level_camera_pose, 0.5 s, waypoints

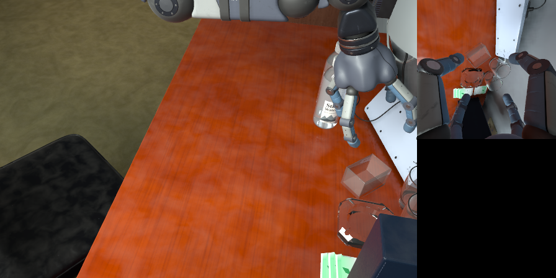R 298 480 553, 38 92 -10, 65 -34 -68, 110, tips 0 -63 147, 63 0 147, 0 63 147, -63 0 147. Camera 659, 1 70 72, 100 -1 0
R574620388538592490565466432110t500500500i500500500m500500500r500500500

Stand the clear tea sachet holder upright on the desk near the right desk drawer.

R574633388538592491565467432110
